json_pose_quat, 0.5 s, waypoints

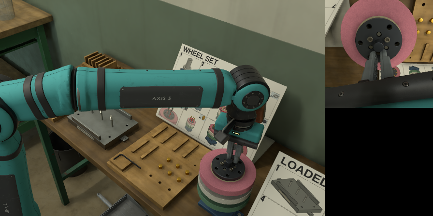R 398 -522 1010, 0 -1 -100, 4 100 -1, 8. Base. Camera -211 -608 1644, 70 34 -62, 44 -90 0
{"arm": {"position": [0.398, -0.522, 1.010], "rotation": [0.002, 0.018, 1.000, -0.003], "gripper": 0.008}, "base": [0.000, 0.000, 0.000]}

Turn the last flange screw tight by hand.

{"arm": {"position": [0.397, -0.523, 1.010], "rotation": [0.001, -0.006, 1.000, -0.001], "gripper": 0.023}}
